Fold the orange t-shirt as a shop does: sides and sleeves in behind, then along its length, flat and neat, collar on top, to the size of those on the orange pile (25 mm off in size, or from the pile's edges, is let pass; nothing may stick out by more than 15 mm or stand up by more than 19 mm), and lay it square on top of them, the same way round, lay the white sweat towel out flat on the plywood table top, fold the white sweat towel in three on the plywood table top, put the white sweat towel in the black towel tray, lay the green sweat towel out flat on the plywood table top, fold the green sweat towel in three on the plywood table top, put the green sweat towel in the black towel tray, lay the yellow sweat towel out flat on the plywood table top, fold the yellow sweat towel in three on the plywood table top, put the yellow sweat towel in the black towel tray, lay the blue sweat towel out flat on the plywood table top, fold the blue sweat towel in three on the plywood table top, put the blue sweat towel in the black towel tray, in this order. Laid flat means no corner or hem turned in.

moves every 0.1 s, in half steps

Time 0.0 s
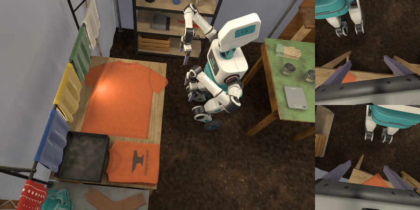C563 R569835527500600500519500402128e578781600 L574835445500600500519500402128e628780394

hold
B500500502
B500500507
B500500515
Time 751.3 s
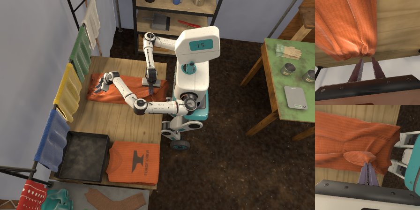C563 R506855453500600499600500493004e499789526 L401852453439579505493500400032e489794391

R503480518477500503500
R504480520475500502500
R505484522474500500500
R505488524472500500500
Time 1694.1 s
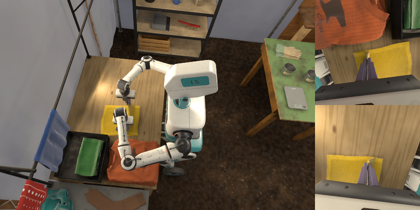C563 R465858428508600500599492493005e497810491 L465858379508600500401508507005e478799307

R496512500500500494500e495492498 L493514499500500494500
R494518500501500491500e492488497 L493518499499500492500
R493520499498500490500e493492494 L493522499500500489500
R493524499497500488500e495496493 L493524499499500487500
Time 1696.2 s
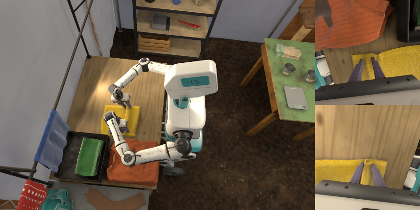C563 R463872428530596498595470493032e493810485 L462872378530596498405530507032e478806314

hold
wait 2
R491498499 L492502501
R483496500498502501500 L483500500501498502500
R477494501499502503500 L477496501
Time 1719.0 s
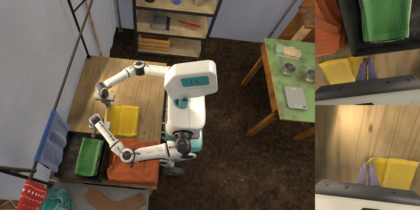C563 R426865426503600500600497493007e484801471 L426866376503599510400503507005e476800316

R520470501 L520472501501500502500
R522474502501500502500 L522474500
R523476499 L522474502498500501500
R524478501 L522478502498500501500
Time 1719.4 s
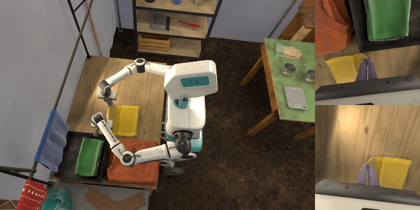C563 R431859426501600501600499492007e486800476 L430860377502600510400502507005e477799313

R522480500500500500500 L522480502e502488484
R520484501 L522484500500500500500
R518488501 L517488500498500501500
R511494500500500500500 L511494500
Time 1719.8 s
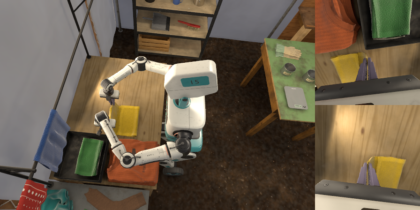C563 R435856426501600501600499492007e487799479 L434857377501600509400501507005e477797310

hold
R500500500
hold
hold
R504496500 L504496500501500502500
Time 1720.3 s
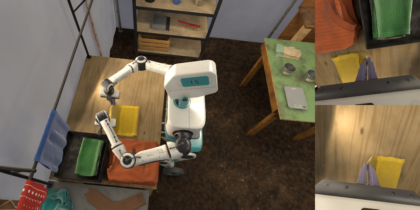C563 R436855426501600501600499492007e487799479 L435856377501600509400501507005e477797310

R513490499499500503500 L513490501
R520488501 L520486501499500503500
R522488502499500503500 L522486500499500503500
R524488501501498502500 L522486500
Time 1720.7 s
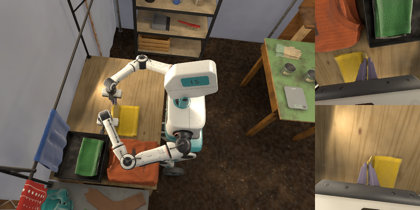C563 R439853427499600500600501492007e488798483 L439853377499600508400499507005e478796307

R526488500501498502500 L524488501501500502500
R526490500499500503500 L526488500499500503500
R529492501499500503500 L528490500499500503500
R530494501499500503500 L530492501499500503500
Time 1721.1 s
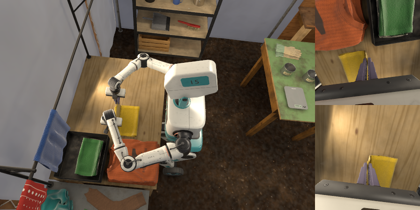C563 R445851427497600500600503493007e491798486 L444851377497600508400497507005e478796305

R532496500501500504500 L533494502499500503500
R532498500 L533498502499500503500
R533500502499500503500 L532502500499500503500
R535506501499500503500 L535506501499500503500
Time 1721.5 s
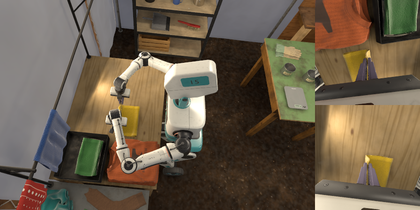C563 R452850427494600500600506493007e493799490 L451850377495600507400494507005e479796302

R537510500 L538510502497500503500
R537516500501498502500 L537516500e502502495
R537518500 L536520498498500501500
R536520498 L534520499498500501500
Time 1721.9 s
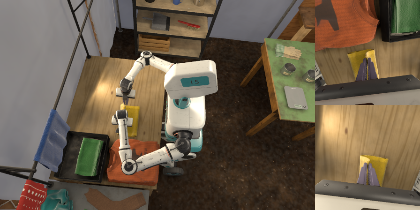C563 R460853427492600500599508493007e496801494 L459853377493600506401492508005e480797301

R532522500501500502500 L533520502497500503500
R530524501 L530522501
R529524501499500503500 L529524501499500503500
R524526501499500503500 L525526498499500503500
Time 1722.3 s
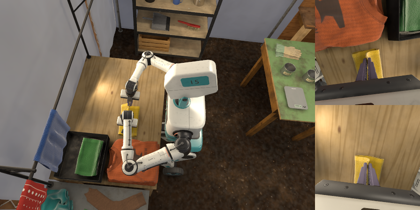C563 R467858427490600500599510493007e499804496 L466858377491599504401490508005e480800300

R522526500501500502500 L523528499499500503500
R522526500501500502500 L520528501499500503500
R521526498501500502500 L520526501499500503500
R519526499501500502500 L520524501499500503500
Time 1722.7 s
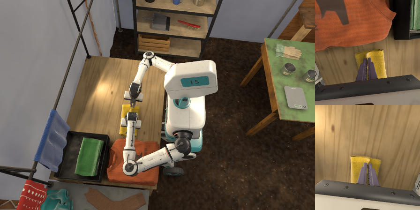C563 R472864427489599500599511493007e501807498 L471864377489599503401489508005e481803300

R517524500499500503500 L517522500499500503500
R515520500499500503500 L517522500499500503500
R517518500501500502500 L517520500497500503500
R514518498501500502500e511524500 L514518498
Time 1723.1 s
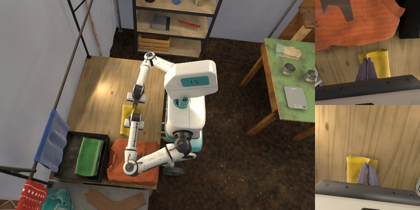C563 R476869427487599500599513493007e503810499 L475869377487599502401487508005e482806301

R513516499e513528499 L511516500499498503500
R509510501501500502500e510522498 L508510499
hold
hold
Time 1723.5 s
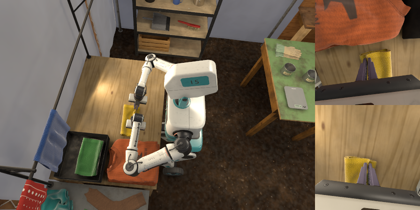C563 R478871427486599501599514493007e505814499 L476871377486599501401485507005e482807301

hold
hold
R494498500 L494496500
R488494498499500498500 L487492501499500498500
R484490498 L483490500501500497500
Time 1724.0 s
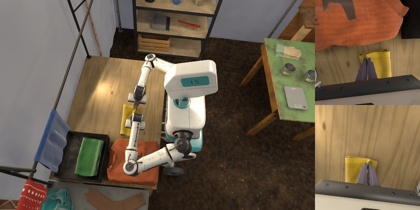C563 R476870427486599500599514493007e505814498 L475870377486599501401486507005e482806301

R481488501501498497500 L479488502501500497500
R479488502501498497500 L477488501501500497500
R477486501499500496500 L475486502501500497500
R477486501 L474486500501500497500
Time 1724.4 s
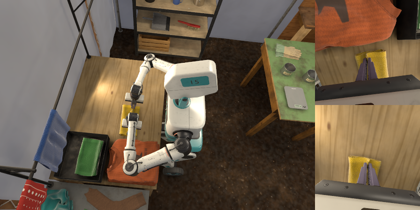C563 R473868427488599501599512493007e503812497 L471868377489599502401488507005e481805301

R475488502501500497500 L472486500501500497500
R474488500501500497500 L474488500500500496500
R474488500500500496500 L472488500
R477488501 L473488502501500497500
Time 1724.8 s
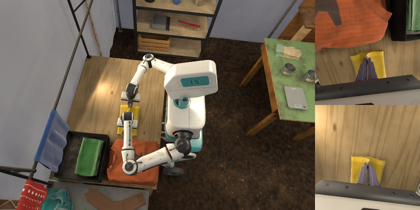C563 R466865427492600501599508493007e500811495 L465865377492600503401492507005e481803301

R477490501499500498500 L475490502501500497500
R478490500499500498500 L477492501501500497500
R478492500 L477492501501500497500
R481494501501500497500 L478492500
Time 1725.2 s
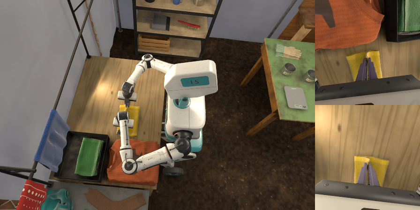C563 R461863427493600500600507493007e498809493 L459863378494600503400494507005e480802302

R485496500 L485494500501500497500
R491496499499500498500 L491498499
hold
hold
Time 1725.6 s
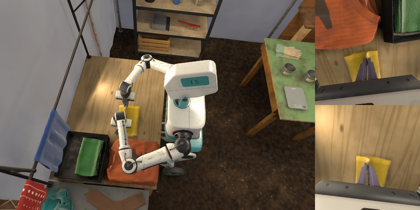C563 R459862427495600500600505493007e497809492 L457862378495600504400495507005e480801303

hold
R506502500 L506502500498500501500
R513504501501500502500 L514504498499500503500
R518506501501500504500 L519506499499500503500e500496496
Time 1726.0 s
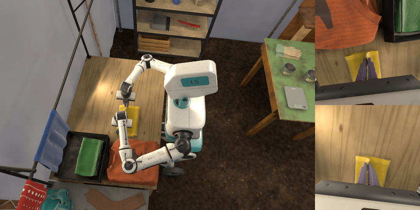C563 R461862427494600500600506493007e498809493 L458862378494600503400494507005e480801302

R519508499500500504500 L521508498499500503500
R519510499500500504500 L522508500500500504500
R522512500 L523510499500500504500
R522512500501500504500 L523512499498500505500
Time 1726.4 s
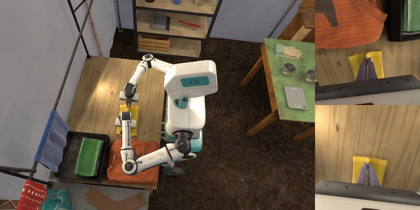C563 R465864427491600500599509493007e500811495 L463864377491600503401491507005e481802301

R522514500501500504500 L522514500
R522514500 L522514500499500503500
R520516501499500503500 L521516498499500503500
R519516499500500504500 L516516498499500503500
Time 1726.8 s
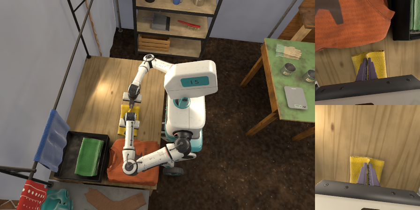C563 R469868427488599501599512493007e502813496 L468868377488599502401488508005e481804301

R517516500 L515516500499500503500
R514514498501500502500 L513516499499500503500
R511512500 L513514499499500503500
R506508500
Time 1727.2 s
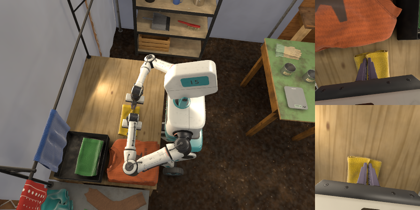C563 R473871427486599501599514493007e504814497 L471871377486599501401486508005e481806301

hold
hold
hold
hold
R492500501501500502500 L492502501
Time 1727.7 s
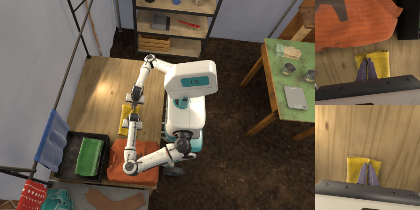C563 R473871427487599501599514493007e504815497 L471871377486599501401486508005e481806301

R486502502 L486502502
R486502502 L486502502
R487500501500500500525 L487500501501500502527
R491498499 L492498501
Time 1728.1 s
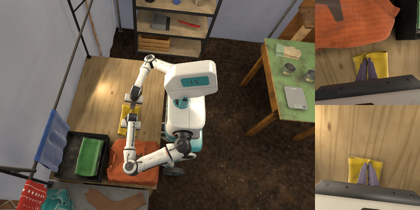C563 R470871427486599501599514493007e503814497 L468871377486599501401486508005e481806302

L496498500
hold
hold
hold
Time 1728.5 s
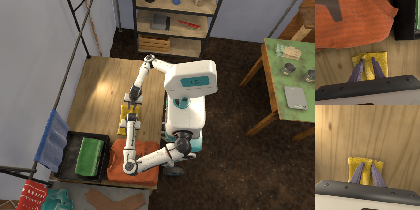C563 R470871427486599501599514493032e503814496 L467871377486599501401486508032e481805302

hold
R503492501e500492504 L502492499
R504486500499500503500e500490504 L506484500
R506480500e498486505 L508480499501500502500
R510478498501500502503e497490503 L510480498
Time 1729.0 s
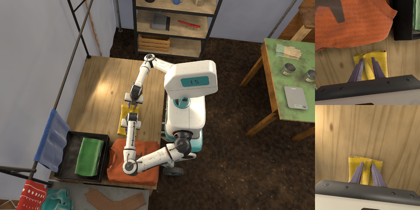C563 R470868427485599501599516493032e503812497 L469868377485599501401485507032e481804301

R513476499501500504500 L511476500500500504500
R514476497500500504500 L512474502500500504503
R512476497500500504500e500510496 L514476503500500504500
R512478497500500504500e504528490 L514480503500500504504
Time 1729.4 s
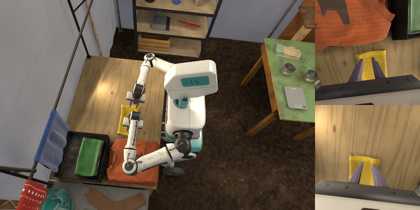C563 R473863426481598501598519493035e503812497 L471863377482598501402482507032e480802302

R514482497501500504500e505534485 L512482502500500504500
R511486496e503528486 L510484503
R506492498501500502500e503516490 L507492501501500502500
hold
